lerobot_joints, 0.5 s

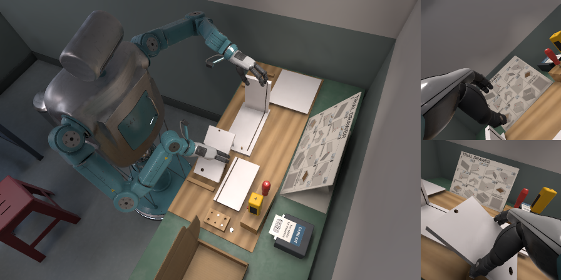R joints 41 12 -50 118 16 -88 70, 454 33 135, -2 44 -90, 100 0 -2, 96, tips 15 -13 122, 22 112 120, 4 112 123. L joints 35 72 -16 131 44 -57 43, 519 305 304, 49 -9 -87, -85 15 -50, 66, tips 15 -6 125, 21 -87 125, 4 -87 125. Torso joints 305. Base. Camera 801 -429 1172, -32 42 -85, 89 45 -11
{"right_j1.pos": 41.0, "right_j2.pos": 12.2, "right_j3.pos": -50.3, "right_j4.pos": 117.6, "right_j5.pos": 16.1, "right_j6.pos": -88.5, "right_j7.pos": 70.1, "right_grip.pos": 100, "right_thumb_x.pos": 15.4, "right_thumb_y.pos": -12.8, "right_thumb_z.pos": 122.4, "right_index_x.pos": 21.9, "right_index_y.pos": 112.2, "right_index_z.pos": 119.8, "right_middle_x.pos": 3.7, "right_middle_y.pos": 112.5, "right_middle_z.pos": 122.6, "left_j1.pos": 35.0, "left_j2.pos": 71.7, "left_j3.pos": -15.7, "left_j4.pos": 131.0, "left_j5.pos": 44.2, "left_j6.pos": -56.7, "left_j7.pos": 42.9, "left_grip.pos": 69, "left_thumb_x.pos": 14.6, "left_thumb_y.pos": -6.2, "left_thumb_z.pos": 124.7, "left_index_x.pos": 21.0, "left_index_y.pos": -87.2, "left_index_z.pos": 125.2, "left_middle_x.pos": 4.1, "left_middle_y.pos": -87.1, "left_middle_z.pos": 125.3, "t1.pos": 305.0, "forward.pos": 0.0, "left.pos": 0.0, "turn_left.pos": 0.0}

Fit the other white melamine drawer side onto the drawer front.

{"right_j1.pos": 36.4, "right_j2.pos": 12.2, "right_j3.pos": -44.9, "right_j4.pos": 111.5, "right_j5.pos": 24.7, "right_j6.pos": -61.4, "right_j7.pos": 75.2, "right_grip.pos": 99, "right_thumb_x.pos": 14.6, "right_thumb_y.pos": 30.1, "right_thumb_z.pos": 122.8, "right_index_x.pos": 21.5, "right_index_y.pos": 84.7, "right_index_z.pos": 125.5, "right_middle_x.pos": 3.7, "right_middle_y.pos": 85.6, "right_middle_z.pos": 124.8, "left_j1.pos": 34.9, "left_j2.pos": 71.8, "left_j3.pos": -15.6, "left_j4.pos": 131.0, "left_j5.pos": 44.3, "left_j6.pos": -56.6, "left_j7.pos": 43.0, "left_grip.pos": 69, "left_thumb_x.pos": 14.8, "left_thumb_y.pos": -6.6, "left_thumb_z.pos": 123.9, "left_index_x.pos": 20.7, "left_index_y.pos": -87.5, "left_index_z.pos": 125.2, "left_middle_x.pos": 4.1, "left_middle_y.pos": -86.9, "left_middle_z.pos": 124.8, "t1.pos": 305.1, "forward.pos": 0.0, "left.pos": -0.1, "turn_left.pos": 0.0}
